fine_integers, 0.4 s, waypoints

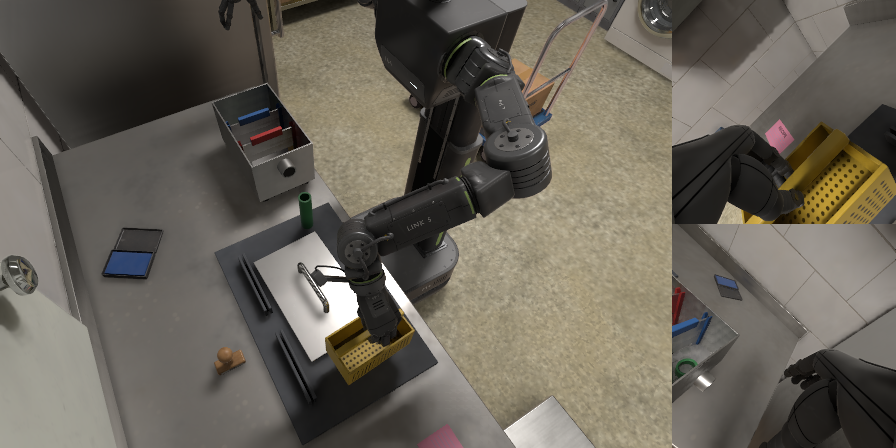R 402 -373 291, 0 0 -100, 100 0 0, 81, tips 13 -10 103, 18 89 104, 3 90 105, -11 90 102, -24 88 86. L 530 516 155, 0 0 -100, -4 -100 0, 9, tips 14 -25 105, 17 -47 106, 4 -47 105, -11 -45 103, -23 -42 92. Base. Camera 727 730 934, -28 -49 -82, -87 49 0
40206,-37300,29088,-22203,-22197,26,8060,1254,-1035,10329,1775,8899,10427,330,8962,10528,-1055,8990,10218,-2364,8785,8576,53021,51564,15545,31409,-638,55,929,1352,-2509,10505,1712,-4714,10643,390,-4682,10477,-1062,-4489,10290,-2277,-4153,9217,0,0,0

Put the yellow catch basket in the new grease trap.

40164,-37361,29081,-22207,-22202,1,8060,1252,-1034,10329,1776,8898,10428,330,8961,10529,-1056,8989,10218,-2364,8784,8576,52386,45110,25593,30784,-6450,-26,0,1392,-4160,10005,1659,-3655,10210,400,-4435,10351,-1064,-4274,10186,-2276,-4143,9215,3,18,0
